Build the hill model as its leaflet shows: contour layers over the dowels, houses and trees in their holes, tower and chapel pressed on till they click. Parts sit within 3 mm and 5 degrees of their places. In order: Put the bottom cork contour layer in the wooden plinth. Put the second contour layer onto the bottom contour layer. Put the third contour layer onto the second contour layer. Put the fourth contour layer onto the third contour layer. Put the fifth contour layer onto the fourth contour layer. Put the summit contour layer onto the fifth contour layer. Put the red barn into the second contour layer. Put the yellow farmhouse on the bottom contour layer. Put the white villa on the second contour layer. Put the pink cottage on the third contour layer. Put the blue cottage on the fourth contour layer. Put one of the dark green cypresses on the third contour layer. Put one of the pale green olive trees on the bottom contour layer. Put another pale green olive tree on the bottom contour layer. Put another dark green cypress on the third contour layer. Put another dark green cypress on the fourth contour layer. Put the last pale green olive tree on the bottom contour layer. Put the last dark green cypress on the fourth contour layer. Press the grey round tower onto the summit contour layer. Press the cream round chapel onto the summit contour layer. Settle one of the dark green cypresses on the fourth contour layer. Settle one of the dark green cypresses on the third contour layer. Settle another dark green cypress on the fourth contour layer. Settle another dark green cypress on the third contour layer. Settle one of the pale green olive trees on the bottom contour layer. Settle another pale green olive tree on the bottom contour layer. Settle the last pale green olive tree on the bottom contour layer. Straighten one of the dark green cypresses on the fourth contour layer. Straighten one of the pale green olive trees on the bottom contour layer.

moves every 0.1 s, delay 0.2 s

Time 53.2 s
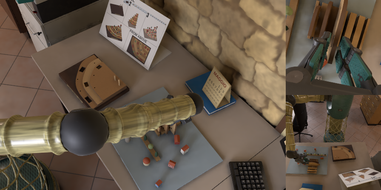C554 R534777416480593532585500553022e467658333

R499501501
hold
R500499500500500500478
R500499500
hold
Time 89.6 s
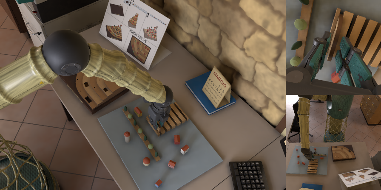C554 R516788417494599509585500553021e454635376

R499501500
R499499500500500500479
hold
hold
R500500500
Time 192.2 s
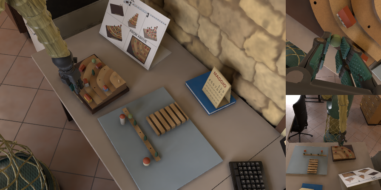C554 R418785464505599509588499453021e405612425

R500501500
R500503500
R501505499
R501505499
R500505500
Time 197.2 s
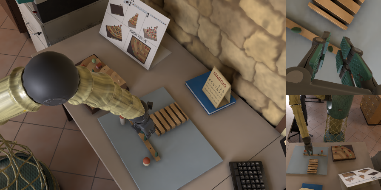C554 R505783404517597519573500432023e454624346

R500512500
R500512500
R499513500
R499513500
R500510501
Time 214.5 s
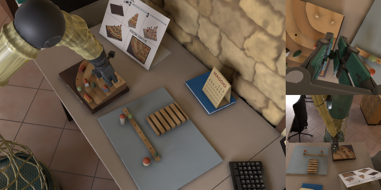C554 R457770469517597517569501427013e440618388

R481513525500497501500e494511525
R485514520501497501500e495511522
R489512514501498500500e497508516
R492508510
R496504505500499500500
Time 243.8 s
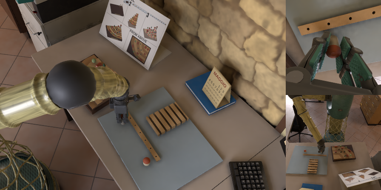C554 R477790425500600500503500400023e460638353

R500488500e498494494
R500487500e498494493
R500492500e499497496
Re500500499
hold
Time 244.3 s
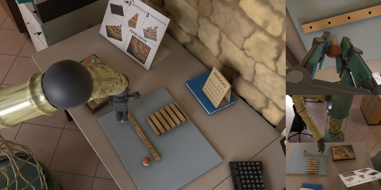C554 R477785425500600500503500400023e459635351

hold
R499492503
R499483508
R499472512e494487497
R499465515e492485496
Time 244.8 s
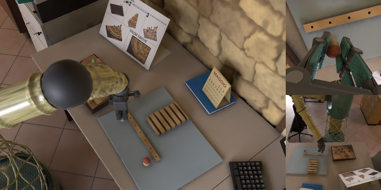C554 R476782427500600500503500400023e458633350

R498464520e492485501
R498466526e493487507
R498475533e495493516
R498484539e497499525
R498493544e498505533
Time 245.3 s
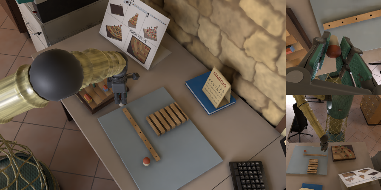C554 R475763442500600500503500400023e454626353

R498498547500500499500e499509537
R497502546e499511537
R498503543e498511535
R498506537e498513531
R498508530e499513525
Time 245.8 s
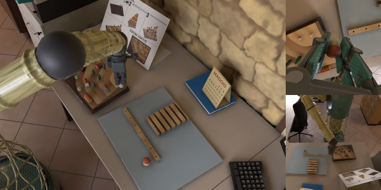C554 R474763464500600499503499400023e453630373

R499508521
R499506513
R499504506
hold
hold
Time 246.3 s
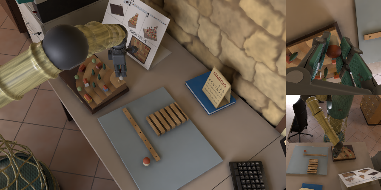C554 R473767475500600499503499400023e453635382

hold
R498500500
R497501500
R495502500
R495502501
R495502501
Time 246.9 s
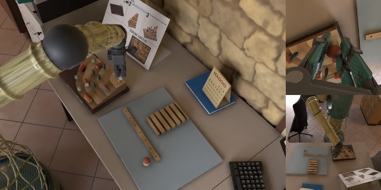C554 R472767475500600499503499400023e452635382

R495503500
R496503500
R498504500
R499505500
R499506500
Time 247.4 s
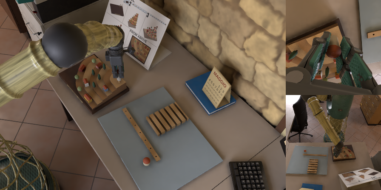C554 R470769475500600499503499400023e452635384

R500505500
R500505500
R500505500
R500506500
R500506500
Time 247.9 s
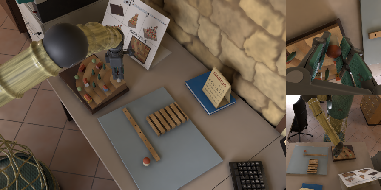C554 R470772475500600499503499400023e452637385

R500505500e502505500
R500505500e502505500
R500508500e502505502
R500510500e501505504
R500512500e501506503
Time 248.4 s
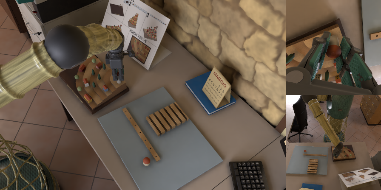C554 R470774475501600500503499400023e453638385

R500513500e502508503
R500513500e502508503
R500512500e502507503
hold
hold
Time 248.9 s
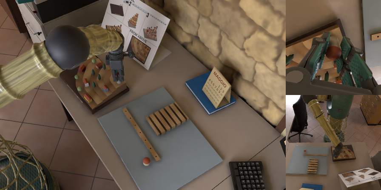C554 R470776475501600500503500400023e453639386

hold
R500504500
R500500500499500500510
R500499500
hold
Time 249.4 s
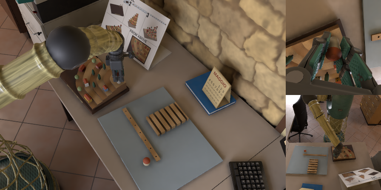C554 R470776475501600499503499400022e453639386

hold
hold
hold
R499496500
R499491500
R500484500
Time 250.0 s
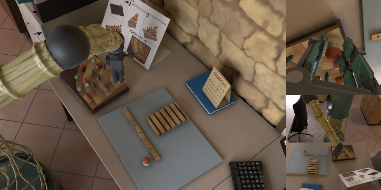C554 R470775475501600499503499400033e452638386

R500481499e499491491
R501480495500501500500
R504482488500503500511
R508486477500507500500
R511492466500511500500e502488472
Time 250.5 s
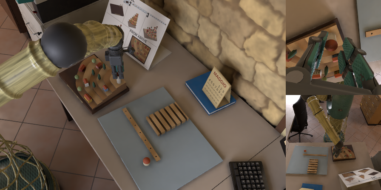C554 R471765471501600499500499400041e451632380

R514496457500513501500
R516499451500514501500
R516500450500515500500e501488464
R516500449500516500500e501490464
R517500449500515500500e500491465
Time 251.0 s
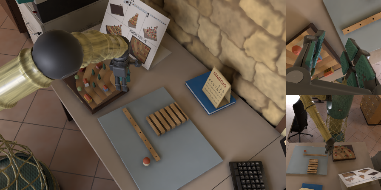C554 R480763446501600500473500404044e453625363

R517499449500515500500e499492465
R516500449499515500500e498493466
R517499450499515500500e498494467
R516500450499515500500e497495467
R517500449500516500500
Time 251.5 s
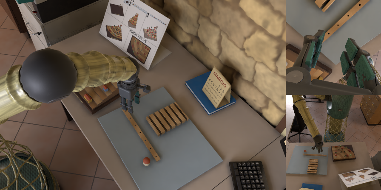C554 R490763417500600500446500416044e452621342

R516501450500515500500
R515502453499514500500e496499471
R514507458499513500500
R512514464500511500500
R509521471499508500500
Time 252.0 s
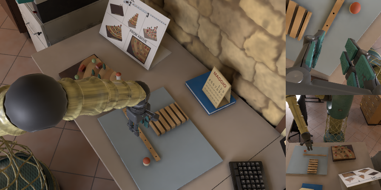C554 R498765394500600500427500432044e451620325

R507526478499507500500e508514496
R506528482500506500500
R506529482500505500500
R505528483500505500500
R504525486500505499500e508515500
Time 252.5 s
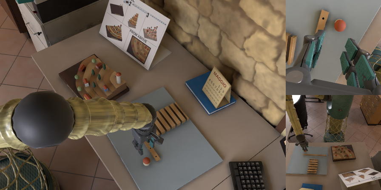C554 R503779381499600500418500442044e455628322

R504518489500503499500
R503512491500502500500
R501507495
hold
R499499501
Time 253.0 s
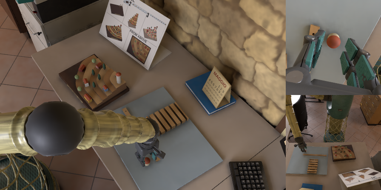C554 R505789375499600500415500447044e458634321

hold
R499500500500500500496
R499502500
R500504501
R500508501
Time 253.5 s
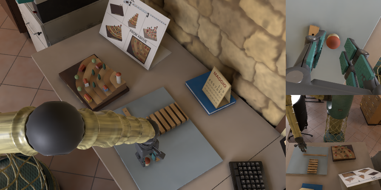C554 R505789375499600500415500447040e458634322

R499511500
R499512500
R500512501
R500511501
R500507500e503507502
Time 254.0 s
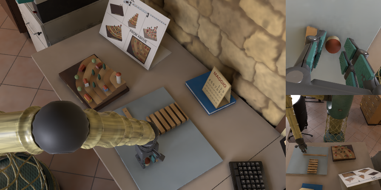C554 R505795375499600500415500447040e460638324

R500503500e501504499
Re500501500
hold
R499499501499500500460
hold
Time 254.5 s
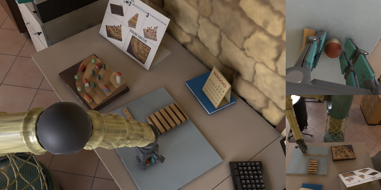C554 R505797375499600500415500447040e460639325

hold
hold
R500498500
R500494500
R499490500
R499487500e496493492
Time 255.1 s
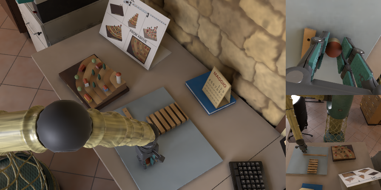C554 R505796375499600500415499447028e460639325

R500489501
R500495500
R500499500
hold
hold
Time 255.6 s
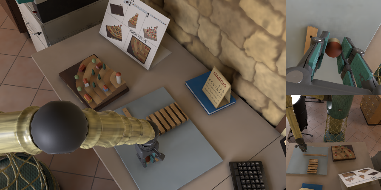C554 R505792375499600499415499447028e459636323

R497493506
R495486514
R493478522
R490472528e492481511
R488469532e491479512
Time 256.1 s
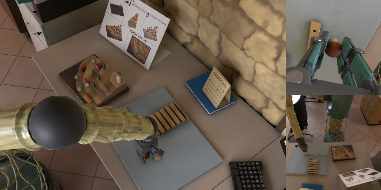C554 R502785382500600500415499447028e457632326

R487469535e491479515
R486474538e492482520
R486480541e494486525
R485489543e496492530
R484495546e497495534
